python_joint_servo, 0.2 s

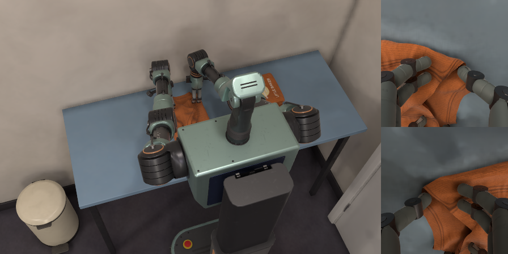R joints 53 -15 28 -5 -84 -158, 624 -66 22, -6 6 -100, -98 16 7, 34, tips 0 -26 146, 12 25 147, -12 25 147. L joints 51 -15 32 -5 -86 -159, 620 67 22, -6 -6 -100, 99 14 -7, 34, tips 0 26 146, 12 -25 147, -12 -25 147. Torso joints 746. Base. Camera -528 336 1616, 52 -17 -84, -31 -95 1
right.servo_j([0.920, -0.258, 0.491, -0.082, -1.466, -2.757])
right.gripper.move(0.034)
right.move_thumb(0.000, -0.026, 0.146)
right.move_index(0.012, 0.025, 0.147)
right.move_middle(-0.012, 0.025, 0.147)
left.servo_j([0.883, -0.260, 0.561, -0.091, -1.501, -2.783])
left.gripper.move(0.034)
left.move_thumb(0.000, 0.026, 0.146)
left.move_index(0.012, -0.025, 0.147)
left.move_middle(-0.012, -0.025, 0.147)
torso.move(0.746)
base.move(0.000, 0.000, 0.000)

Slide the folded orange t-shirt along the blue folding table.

right.servo_j([0.938, -0.257, 0.445, -0.077, -1.438, -2.755])
right.gripper.move(0.033)
right.move_thumb(0.000, -0.025, 0.146)
left.servo_j([0.888, -0.259, 0.539, -0.089, -1.484, -2.782])
left.move_thumb(0.000, 0.025, 0.146)
